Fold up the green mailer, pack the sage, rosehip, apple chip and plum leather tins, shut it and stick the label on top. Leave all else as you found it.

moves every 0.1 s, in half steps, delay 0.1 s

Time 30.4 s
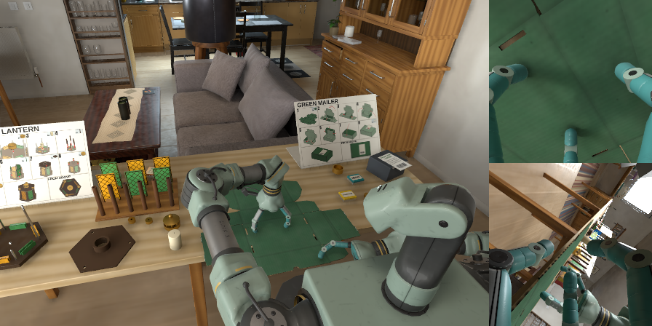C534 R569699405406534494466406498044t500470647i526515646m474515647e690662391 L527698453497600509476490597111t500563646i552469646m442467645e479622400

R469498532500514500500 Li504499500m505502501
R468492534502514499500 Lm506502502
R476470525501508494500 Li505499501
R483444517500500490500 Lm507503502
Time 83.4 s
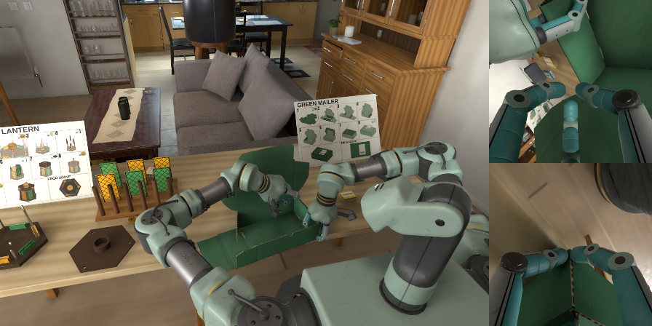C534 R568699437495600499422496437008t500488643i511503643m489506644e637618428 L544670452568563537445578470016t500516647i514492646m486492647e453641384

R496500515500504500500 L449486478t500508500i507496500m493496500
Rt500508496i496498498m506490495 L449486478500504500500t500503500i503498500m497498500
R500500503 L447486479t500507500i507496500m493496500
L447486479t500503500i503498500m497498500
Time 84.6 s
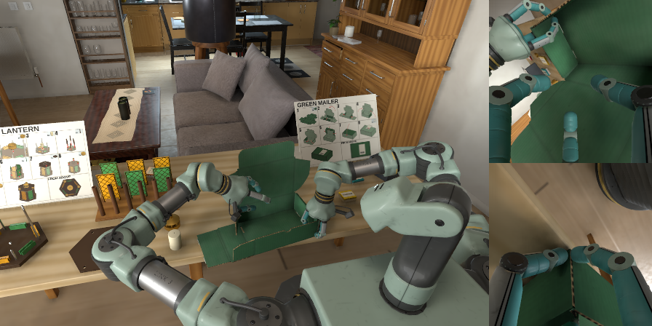C534 R567699439496600499421496439008t500488643i511503643m489505644e636618429 L516665442570562535443578475054t500535647i530482647m470482647e437639365

Rt500508497i495499498 L446506480527522513500t500506500i505497500m495497500
L444508481529524513500t500503500i503498500m497498500
L445508483529524513500t500505500i505497500m495497500
L445508483529524513500i503498500m497498500
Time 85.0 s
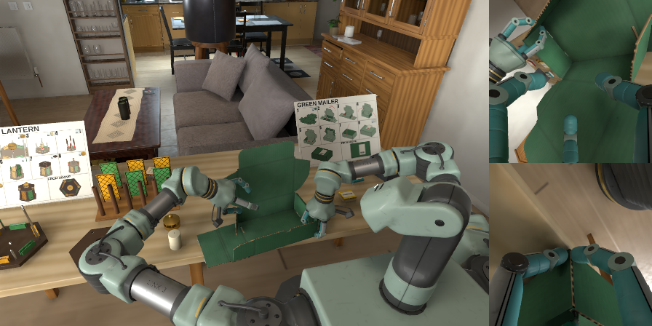C534 R567699439496600499421496439008t500488644i511503643m489505644e636618429 L507666439570562536435576495065t500541647i535480647m465480647e433640358

L445510483529524513500t500506500i505497500m495497500
L445510483529524513500t500503500i503498500m497498500
L445510483529524513500t500505500i505497500m495497500
L448508483528522512500
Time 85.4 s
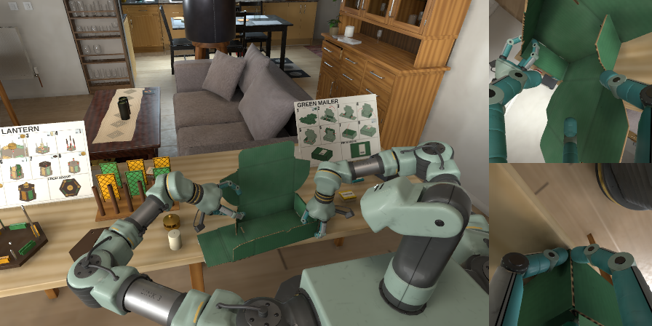C534 R567699439496600499421496439008t500488644i511503643m489506644e636618429 L497668437571561537431570517075t500546647i539477647m461477647e430642351

L466506488520516507500t500503500
L484502492511508505500
hold
hold
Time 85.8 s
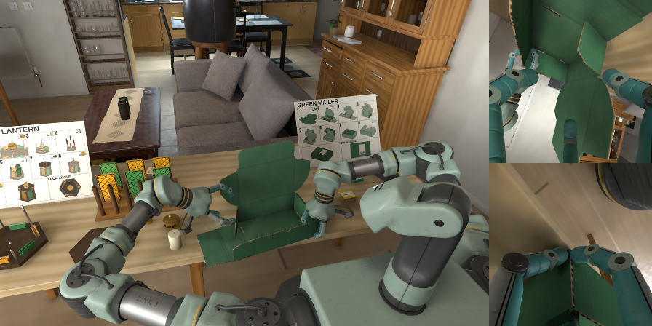C534 R567699439496600499421496439008t500488644i511503643m489505644e636618429 L491669435571560537430564531082t500549647i542475647m458475647e428643346

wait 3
L503498500
hold
hold
L505508504511514505500t500503500i503499500m497499500
L509520508522526506500t500504500i504498500m496498500
L511530512532536509500t500505500i504498500m496498500
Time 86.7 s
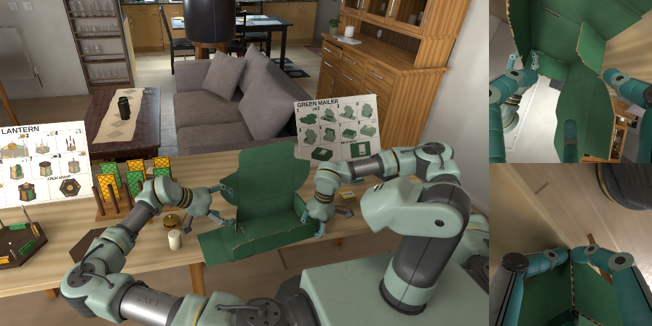C534 R567699439496600499421496439008t500488644i511503643m489506644e636618429 L491670435572560536430562535085t500551647i544475647m456475647e428643347

L512534509534538510500i503498500m497498500
L512534509534540510500t500504500i504498500m496498500
L512534509534540510500t500504500i504498500m496498500
L510532510534540510500t500505500i505497500m496497500
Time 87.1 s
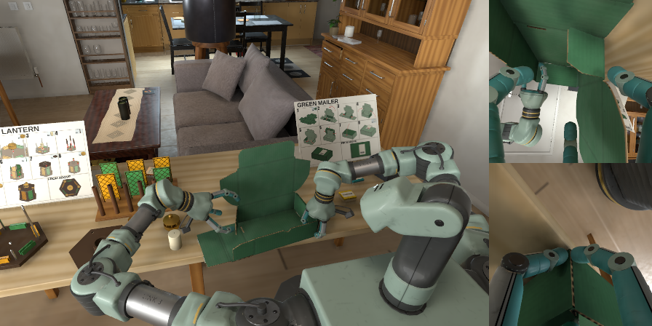C534 R567699439496600499421496439008t500488644i511503643m489506644e636618429 L493676437576557531439549562095t500556647i548472647m452472647e430647350

L510532510535538511500m497498500
L510532510535538511500t500505500i504498500m496497500
L517532513533538511500t500503500m497498500
L535530517527532510500t500503500i503498500m497498500
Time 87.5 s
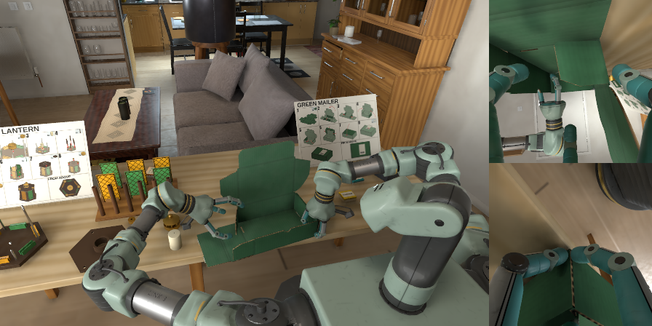C534 R567699439496600499421496439008t500488644i511503643m489506644e636618429 L494682439579556524453531583105t500561647i553470647m448469647e433651355

L555530524520524507500
L564538523512514503500e531520546
L559546516
L539536509
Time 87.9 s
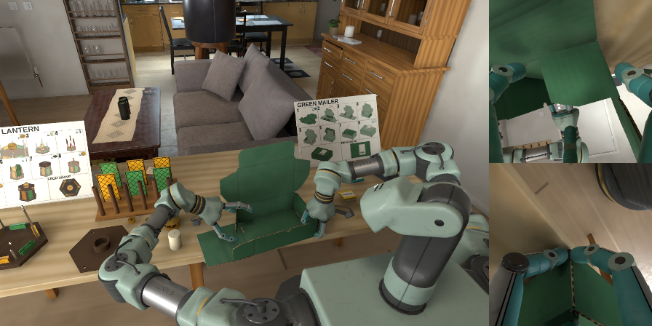C534 R567699439496600499421496439008t500488644i511503643m489506644e636618429 L503689443581556519465520591110t500563647i555468647m446468647e438654362

L520518500501500502500
L508506497508500504500
Ri495500498m506489494 L507500492515500507500i507501500
L506496491520498507500i508501500
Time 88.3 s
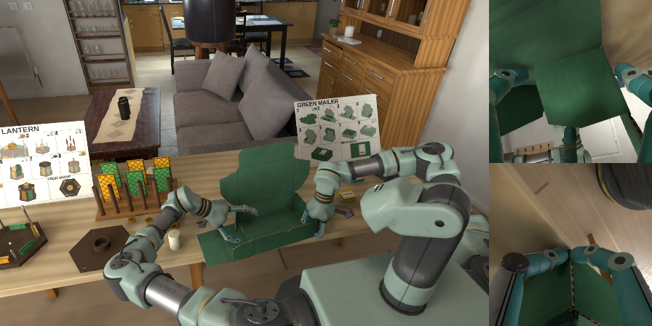C534 R567699439496600499421496439008t500488644i510503643m489506644e636618429 L506691443580557520465517592107t500563647i549467647m446468647e440656364

L507496490523498508500i510501500
L507496490524498509500i511501500
L507496490523500508500i512501500
L506498491516500505500t500498500i513501499
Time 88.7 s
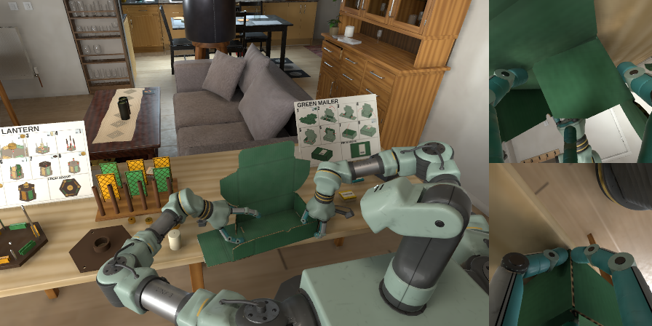C534 R567699439496600499421496439008t500488644i510503643m489505644e636618429 L506690442577558527464504593109t500566647i549466647m446468647e437656360

L505502494511500502500
Lt500496500i515502499
Lt500495500i516502498
Lt500494500i517502498
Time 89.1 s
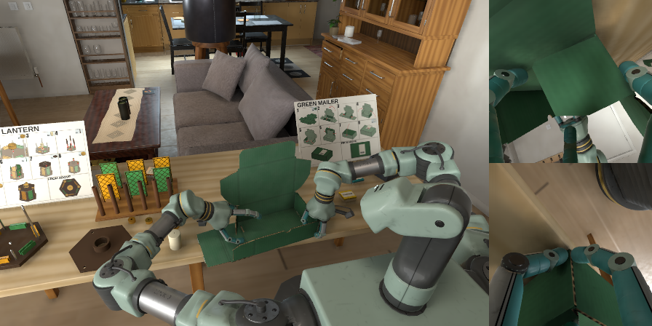C534 R567699439496600499421496439008t500488644i510503643m489505644e636618429 L507690441576558530464500593110t500567646i549466647m446468647e436655358

Lt500494500i518502498
Lt500493500i519502498
Rt499510494i491497495m510487492 Lt500493501i520503498
Rt499519488i480491486m520482483 L505506496507500502500i521503498
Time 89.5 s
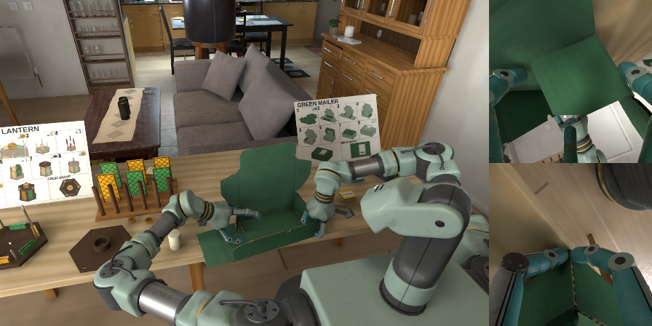C534 R567699439496600499421496439008t500488644i510503643m489506644e636618429 L507690441576557530464500593109t500565646i549466646m446468647e436656358

Rt499524484i473487479m527479475 L505506494510500503500t500493501i522503498
Rt499524484 L505508494514500505500
Rt499524484i475488480 L504508492514500505500t500493501i523503497
R500500500504500495500t499524484 Li524504497
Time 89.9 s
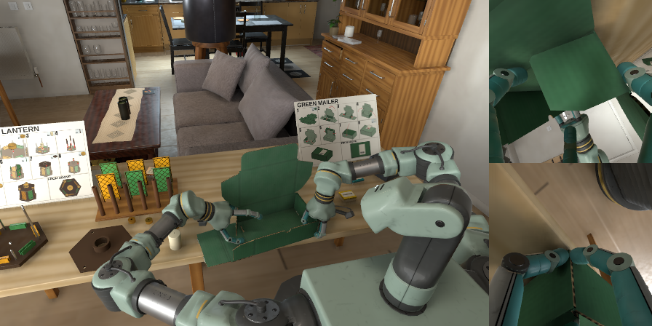C534 R567699439496600499421496439005t500489643i509502642m490505643e636618429 L507689441575558531464497593109t500565646i550466647m446468647e436655358

R500502500506502488500t499524484m526478475 L504510495508500501500i525504496
R497504500507502482500 L503510498t500492501i526504496
R497506500507502480500 Li527504495
R497508500507500480500 Li528504495
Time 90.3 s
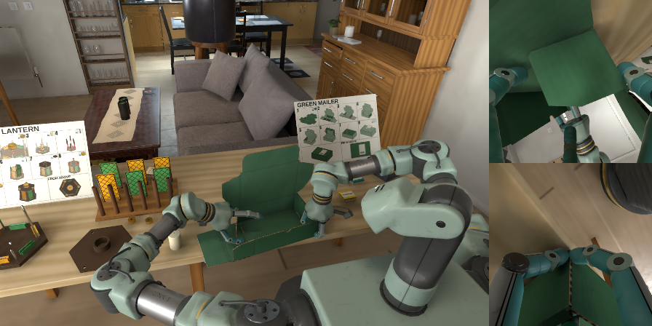C534 R567699439502600502420503439005t500489643i509502642m490506643e633617429 L507689441575558533464495593109t500565647i550467647m446468647e435655357

R497510500507500480500 Li529504494
R497510500507500480500t499524483i476489482 Lt500491500i530504494
R498512501507500480500 Li531504494
Rt499524484i476490483m523476475
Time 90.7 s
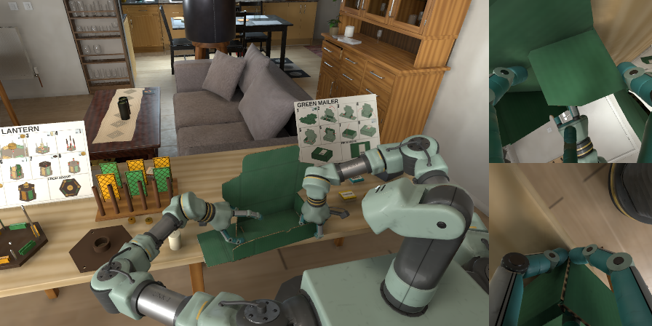C534 R567699439513599506421514440005t500488644i509502642m492507643e625614429 L507689441575557533463495593109t500565647i551467647m446468647e435655357

Lt500491500i532504493
R501510502 Li532504493
Li533504492
Rt499525482i476492483m522474475 Lt500490500i534504492
hold
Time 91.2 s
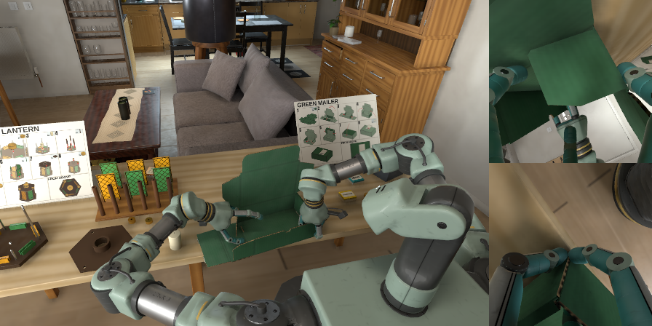C534 R567699439517598508422518440005t500488644i509501642m492507643e621613429 L507689441575557533463495593109t500564646i552468647m446468647e436655357

Li535504492
Lt500490501
Ri477493484 Li536504491
hold
R501516502m521473475
R501522502 Li537504490
R501528502t500524484i473488477m527483476
R502532503
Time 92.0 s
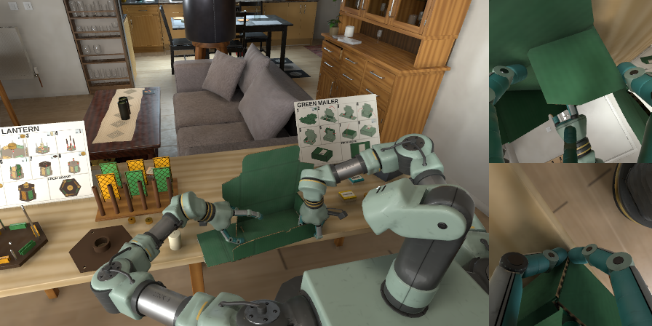C534 R567699439517598508422518440005t500487644i509501642m492506642e621613429 L507689441575557533463496593110t500565646i553468647m446468647e436655357

Rt500523485i473489479m525485478 Li537504489
Li538503489
hold
Lt500489501
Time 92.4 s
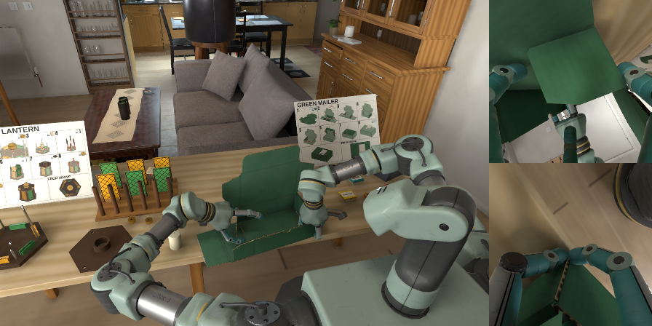C534 R567700439518598508422519440003t500488643i509501640m493505641e620614429 L507688440575557533463495593110t500565646i553469647m446468647e436656357

Li538503488
Li539503488
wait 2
R501516502
R501504502 Li540503487
R501502502
Rt500522487i475489481m523485481 Lt500489501i540503487
Rt500520488i477490483m521486482 Li540503487
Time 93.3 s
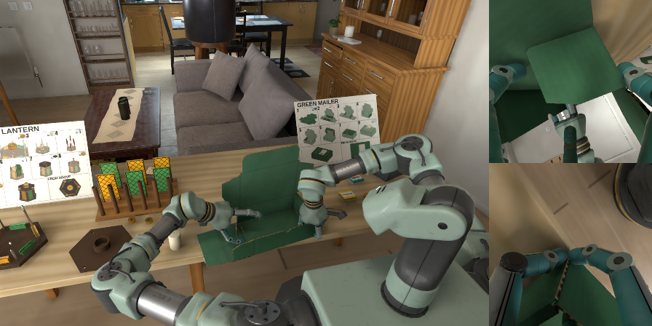C534 R567700439518598508422519440003t500488643i508501641m493506641e620613429 L507688441575557533463496593110t500564647i554468647m446468647e436655357

Rt500518490i478491485m520486484
Rt500517491i480492487m518487486 Li540503487
Rt500516491i481493488m517488487
Rt500515492i482493489m516489488
Rt500514492i484494490m515489489 Li541503487
Rt500513493i485494491m514490490 Li541503486
Ri485495492m513490491
Rt500512494i486495492
Rt500509496i489496495m510493494 Li541503486
Rt500503498i496499498m503497498
Rt500499500i501500500m499500500
Rt500498500i501501500m498501500
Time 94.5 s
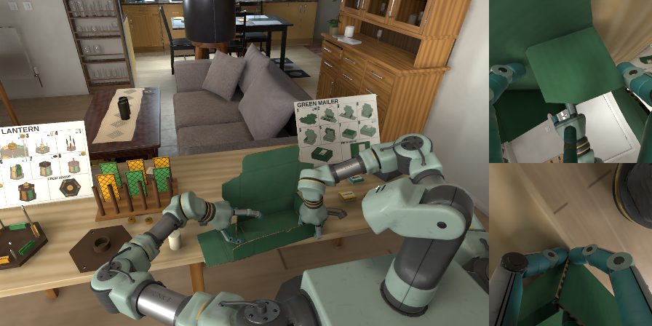C534 R567699439518598508422519440005t500487644i509501642m493506642e620613429 L508688441575557533462496593110t500564647i554468647m446468647e435655357

Ri501501500 Li542503486
hold
R503502500
Rm498501501 Li542503485
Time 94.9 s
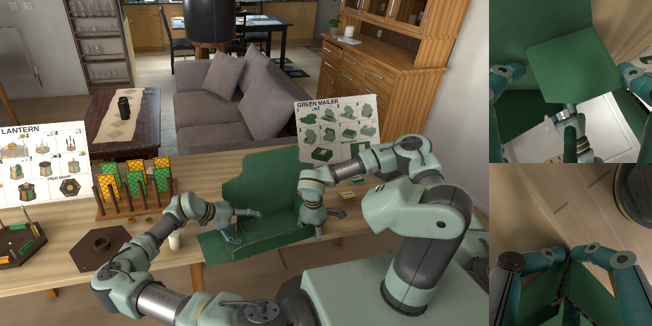C534 R567700439518598508422519440009t500485644i512502642m492507641e620613429 L508688441575557533462496593110t500564647i554468647m446468647e435655357

Rt500500499i498500499
Rm498501502
Rm497501502
Ri497500499 Li542504485
Lt500490500
hold
Rt500495501i502503500m491504504
R503498500498500507500t500492502i507508502m485507505
R503496500493500515500t500492502i510511503m481508506
R503494500491500522500t500494502i509508504m478509507
